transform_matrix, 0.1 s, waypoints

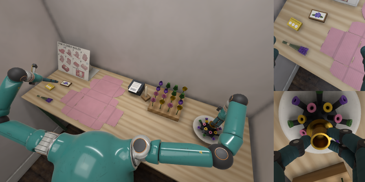R 321 -694 147, 0 1 -100, -76 65 0, 23, tips 0 -21 146, 12 19 147, -12 20 147. L 457 465 302, 60 23 -77, 8 -97 -23, 126, tips 0 75 145, 12 -74 147, -12 -74 147. Base. Camera -89 -236 898, 64 8 -76, 10 -100 -2
right matrix: -0.653 -0.757 0.001 0.321 -0.757 0.653 0.007 -0.694 -0.006 0.004 -1.000 0.147; gripper: 0.023; thumb: 0.000 -0.021 0.146; index: 0.012 0.019 0.147; middle: -0.012 0.020 0.147
left matrix: 0.798 0.075 0.598 0.457 -0.080 -0.970 0.228 0.465 0.597 -0.230 -0.769 0.302; gripper: 0.126; thumb: 0.000 0.075 0.145; index: 0.012 -0.074 0.147; middle: -0.012 -0.074 0.147
base: 0.000 0.000 0.000

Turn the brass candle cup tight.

right matrix: -0.946 -0.323 -0.002 0.320 -0.323 0.946 0.010 -0.695 -0.002 0.010 -1.000 0.147; gripper: 0.006; thumb: 0.000 -0.005 0.139; index: 0.012 0.006 0.142; middle: -0.012 0.006 0.142
left matrix: 0.805 0.072 0.589 0.456 -0.080 -0.971 0.227 0.465 0.588 -0.230 -0.775 0.302
